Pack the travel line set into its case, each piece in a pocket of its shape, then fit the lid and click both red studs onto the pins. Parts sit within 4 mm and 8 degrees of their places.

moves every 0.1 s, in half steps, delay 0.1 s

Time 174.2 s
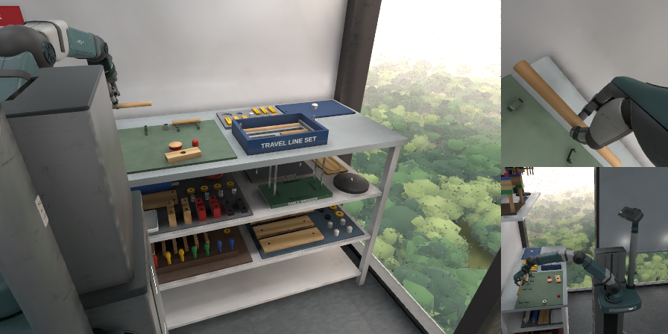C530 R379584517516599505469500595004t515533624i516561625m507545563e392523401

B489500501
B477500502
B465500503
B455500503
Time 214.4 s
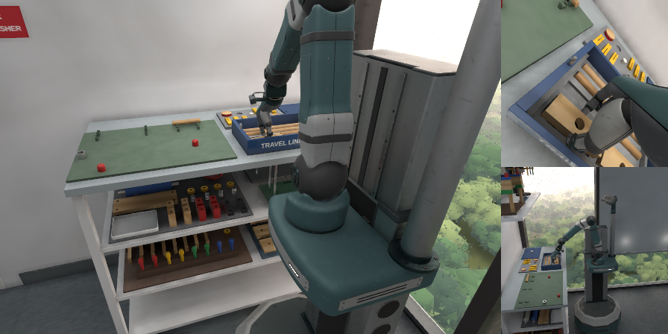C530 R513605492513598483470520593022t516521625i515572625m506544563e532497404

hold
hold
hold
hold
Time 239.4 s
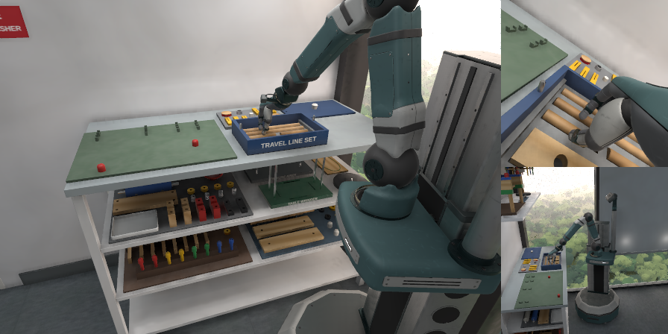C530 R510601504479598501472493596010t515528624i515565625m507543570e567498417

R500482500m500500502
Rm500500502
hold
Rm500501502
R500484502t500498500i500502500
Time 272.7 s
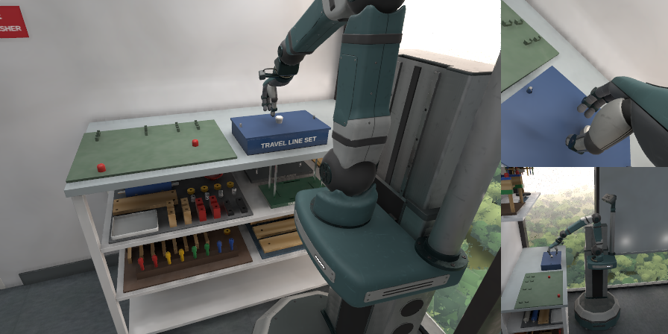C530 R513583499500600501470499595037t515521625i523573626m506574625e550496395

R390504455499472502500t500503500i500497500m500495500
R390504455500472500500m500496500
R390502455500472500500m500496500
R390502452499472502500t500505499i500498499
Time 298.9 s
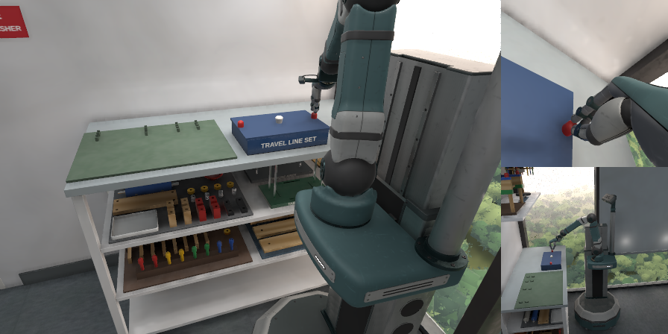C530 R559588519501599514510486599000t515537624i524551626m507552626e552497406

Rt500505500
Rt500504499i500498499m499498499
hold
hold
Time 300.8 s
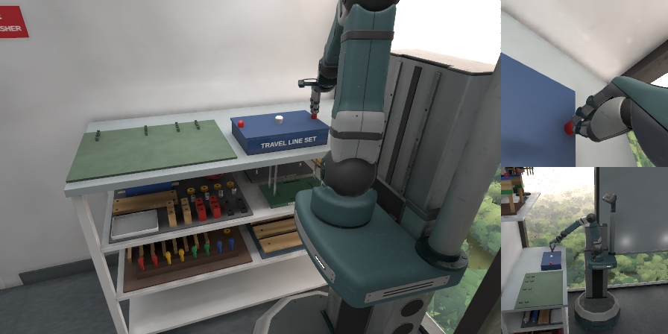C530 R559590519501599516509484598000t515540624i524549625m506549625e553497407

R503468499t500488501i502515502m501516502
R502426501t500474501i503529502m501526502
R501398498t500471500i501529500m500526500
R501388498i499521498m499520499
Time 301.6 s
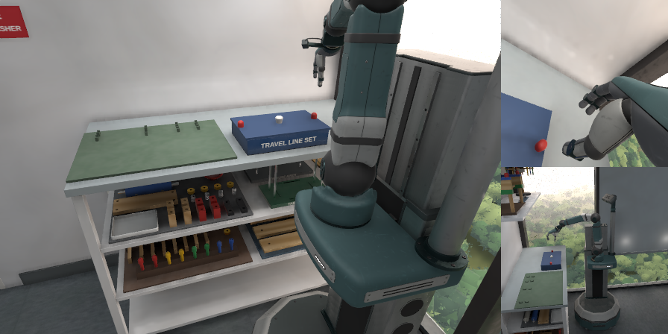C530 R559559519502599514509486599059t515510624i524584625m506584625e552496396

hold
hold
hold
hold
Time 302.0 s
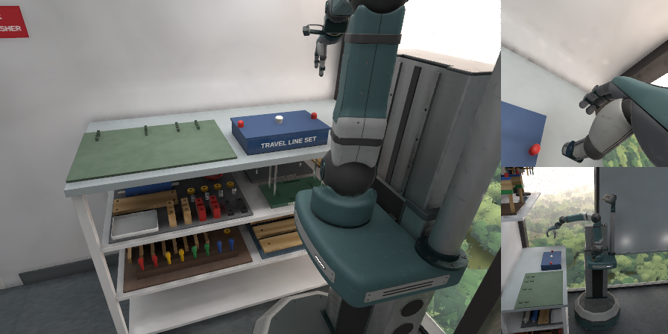C530 R559552519502599514509486599060t515509624i524584625m506584625e551496395

hold
hold
hold
hold
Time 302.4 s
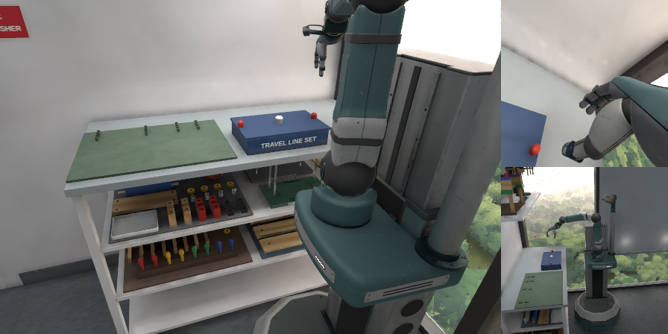C530 R559553519502599514509486599060t515509624i524584625m506584625e551496395

hold
hold
hold
hold
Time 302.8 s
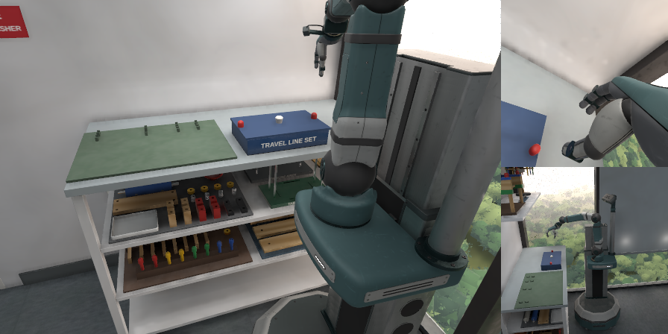C530 R559553519502599514509486599060t515509624i524584625m506584625e551496395

done
